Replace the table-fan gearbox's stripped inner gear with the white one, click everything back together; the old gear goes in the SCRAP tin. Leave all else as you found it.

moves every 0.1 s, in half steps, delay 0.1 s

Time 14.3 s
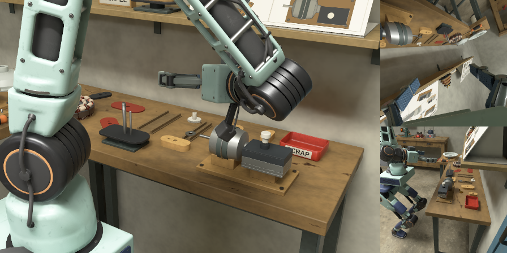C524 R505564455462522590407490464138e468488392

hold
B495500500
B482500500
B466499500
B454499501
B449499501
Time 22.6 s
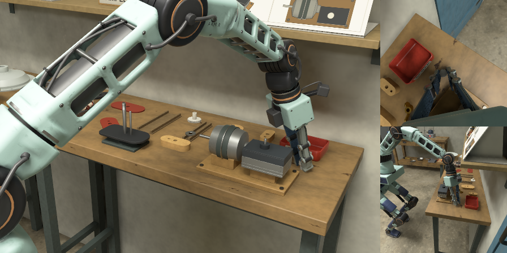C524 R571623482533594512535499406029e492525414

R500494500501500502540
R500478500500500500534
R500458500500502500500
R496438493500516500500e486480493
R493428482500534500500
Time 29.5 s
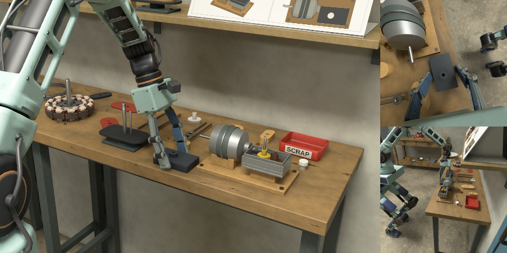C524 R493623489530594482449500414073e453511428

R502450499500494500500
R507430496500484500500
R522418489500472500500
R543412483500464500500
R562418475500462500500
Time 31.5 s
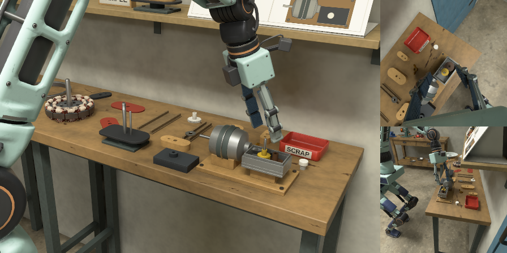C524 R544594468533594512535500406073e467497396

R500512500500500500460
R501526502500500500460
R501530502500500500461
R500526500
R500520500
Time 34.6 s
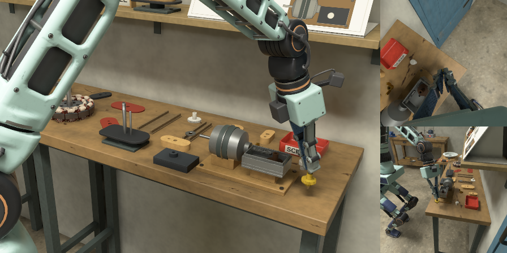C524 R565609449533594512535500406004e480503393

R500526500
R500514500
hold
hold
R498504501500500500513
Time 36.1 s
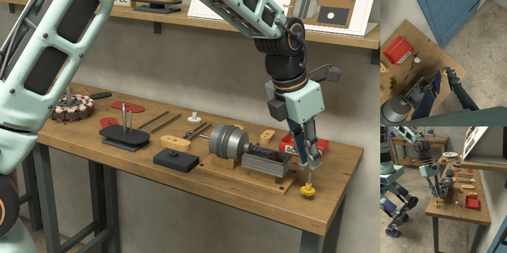C524 R562602451535591521549501413019e476499387

R456474541513448484500
R454484545514446486500
R454490545514448486500
R462500536513456487500
R477514522508472494500
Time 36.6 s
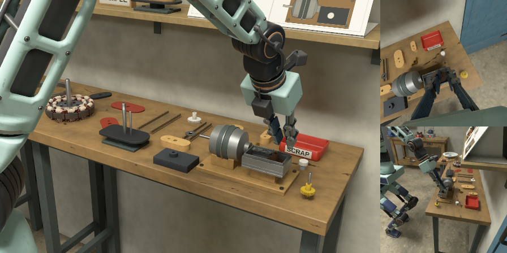C524 R551598462532582547583500444019e475496375

R490518510503486497500
hold
hold
hold
hold
hold
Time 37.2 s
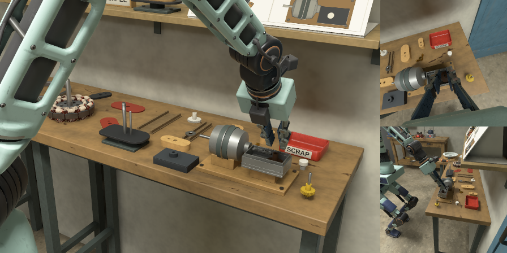C524 R550600464530581550586500449019e478498373

R500510500
R499520498
R499524498
R500522500
R500516500
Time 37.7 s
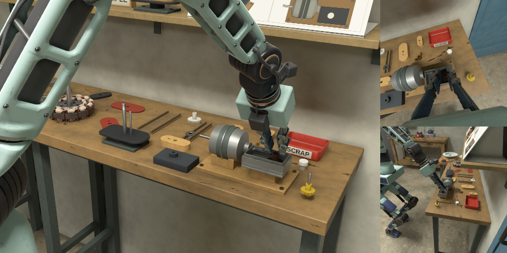C524 R550605463530581550586500449019e480499374

R500512500
hold
hold
hold
R500500500500500500481
hold
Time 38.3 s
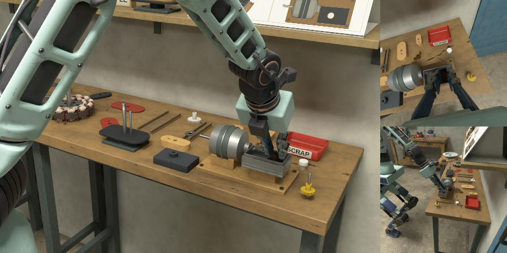C524 R550606463530581550586500449018e480499374

hold
hold
hold
hold
R500496500
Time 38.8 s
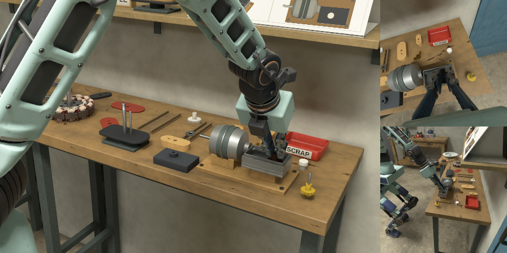C524 R550606463530581550586500449012e480499374

R500480500
R501464502
R505458506500502500500
R512462518500504500500
R530478546500508500500
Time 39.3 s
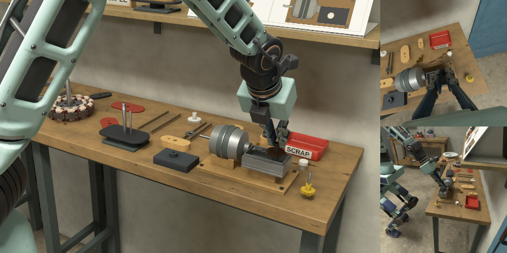C524 R551598465530581550585500448012e477497375

R546494571502512499500
R555508589500516500500
R559514594502518499500
R559520594502516499500
R561526593500516497500
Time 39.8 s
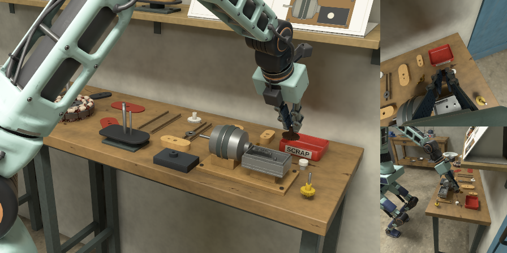C524 R565600488536582545578501437012e485508396

R557530585500516497500
R549534576502516496500
R535534552503512497500
R517534527502506499500
R508520509
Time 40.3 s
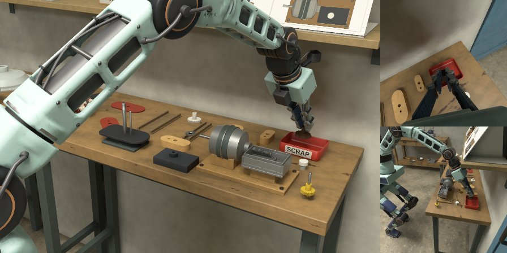C524 R576609505541581541570500429012e490524414

hold
hold
R501518502
R501534502
R503540503
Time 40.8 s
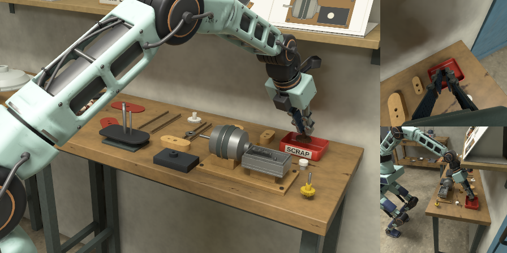C524 R576613505541581541570500429012e491526415

R501532502
R500526500
R500518500
R500510500
hold
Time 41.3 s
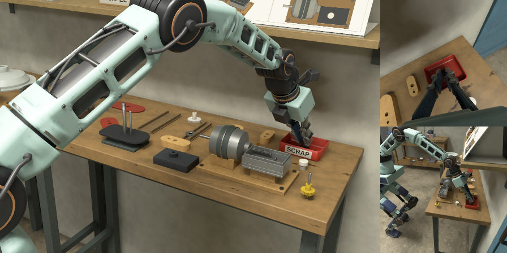C524 R576618505542581541570500429012e492528417

hold
R500508500500500500522
hold
hold
hold
hold
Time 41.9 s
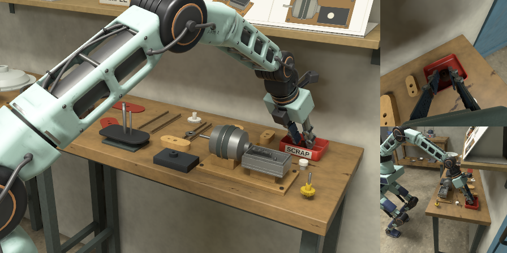C524 R576619505542581541570500429034e492528417

hold
R502490499
R502474499
R491462505e497484490
R473462517500496500500e491480492
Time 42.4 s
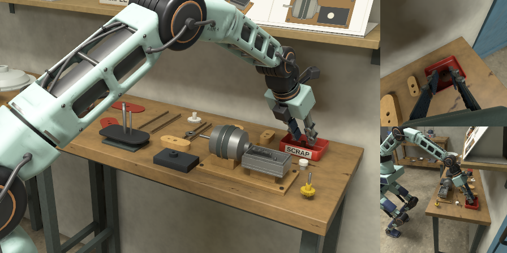C524 R576615506542581541570500429034e492526415

R451470532502490499500e480478501
R430478550502486499500
R418482557502486499500
R410486561502484499500
R412490560502484499500
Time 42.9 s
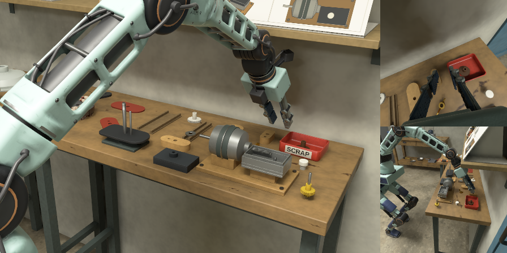C524 R557608518538580547578500438034e484520418

R411494562503484500500
R410494561503484500500
R412496560502486499500
R409494562502484499500
R409496562503484500500
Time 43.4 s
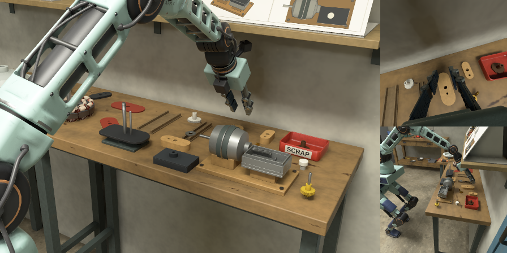C524 R533607535531578554587500450034e475519424

R412498560503484500500
R412502560502484499500
R418506557502486499500
R427510550502488499500
R445516537503490500500
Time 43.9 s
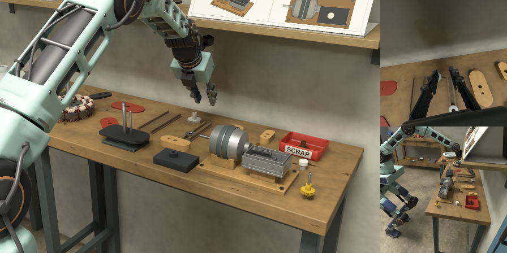C524 R510608551524577559592500462034e468522432

R468526521503494500500
R488524510502496499500
R495512504
hold
hold
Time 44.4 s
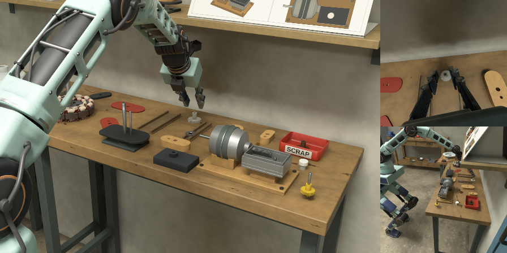C524 R506612554523577560594500465034e467524434

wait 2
R503506503
R505512509
R506518511
R504520507
R501524504
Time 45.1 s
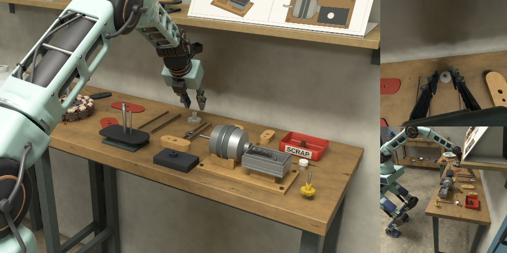C524 R507615555523577560594500465034e467527436

R500524503
R500518500
R502512499
R500506500
R500504500
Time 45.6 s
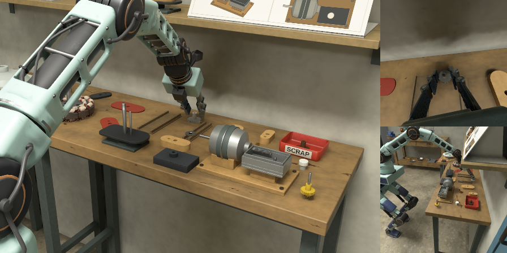C524 R507619556523577560594500465034e468529437

hold
hold
R500500500500500500466
hold
hold
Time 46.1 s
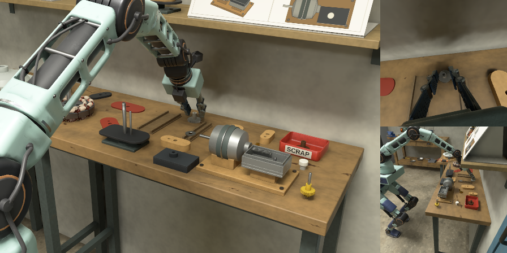C524 R507620556523577560594500465030e468529437

hold
hold
hold
R500496500
R502480496
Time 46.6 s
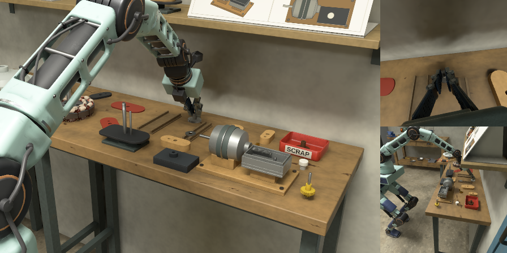C524 R507620556523577560594500465012e468529437

R504460489
R515446467500502500500
R528444443500504500500
R536446421500504503500
R540452410498504501500
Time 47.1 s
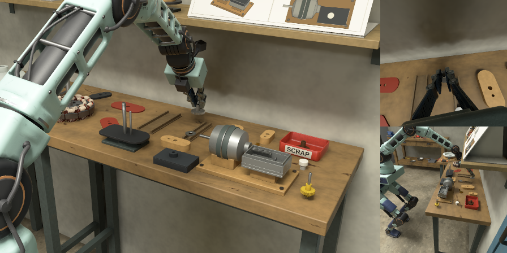C524 R511608547524576560593499463012e469517426

R543456405498506501500
R543460405498506501500
R545464404498504501500
R547466402498504501500
R547466402498504501500e514466419
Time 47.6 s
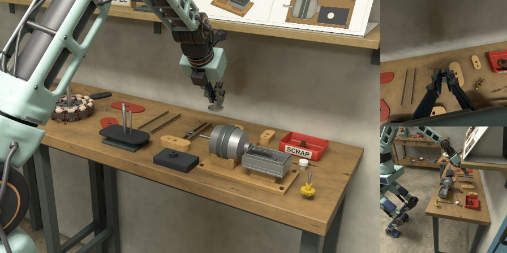C524 R523597521527576559591500459012e471503406

R547466402498504501500e511470419
R547470399500506500500e505474421
R547472399e502476423
R548476398498504501500e500482428
R548482398498506501500e500486430
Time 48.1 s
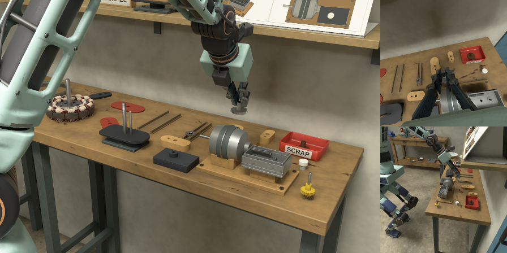C524 R535588494529576558589500455012e472496384

R548492398
R548504401500504500500
R544530409500506500500
R534554425
R521560457498504501500
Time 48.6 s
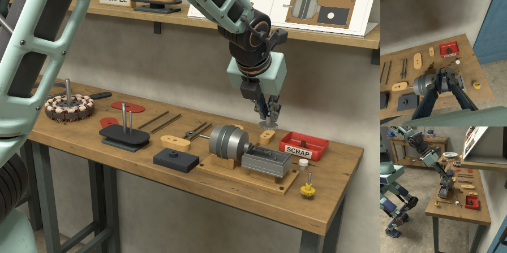C524 R548591467532576556587500450012e475496369

R509552482
R502530496
hold
hold
hold
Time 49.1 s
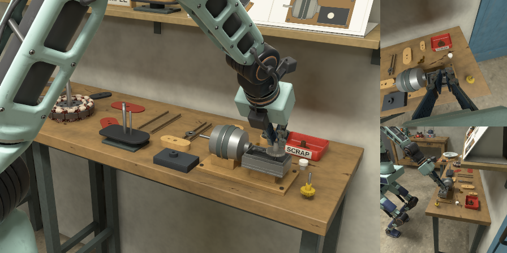C524 R550599463532577555586500449012e478498369

hold
hold
R500508503
R500516503
R501520502
R501518502
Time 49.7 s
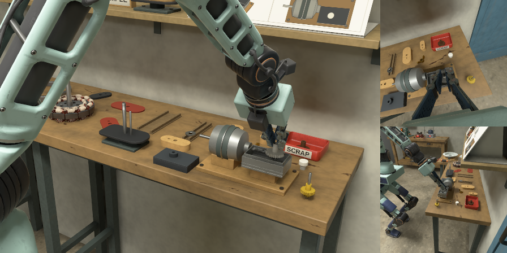C524 R550602464532577555586500449012e480499370

R501514502
R500510500
hold
hold
hold
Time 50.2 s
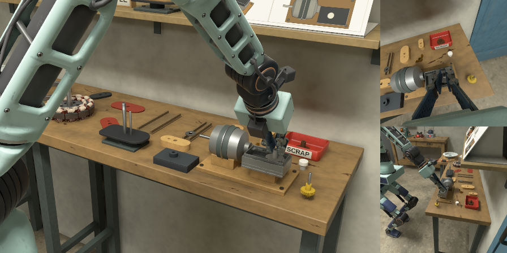C524 R550604464533577555586500449012e481499370

R500506500
R500512500
R500514500
R500510500
hold
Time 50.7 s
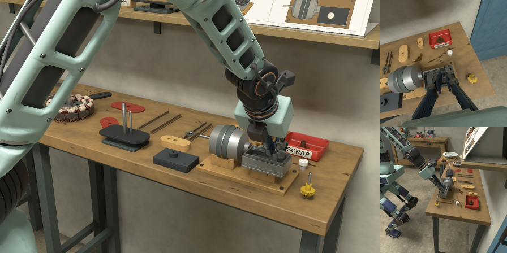C524 R550607464533577555586500449012e482500371

hold
R498502501500500500510
R498502501500500500506
R500502500
hold
R500492500
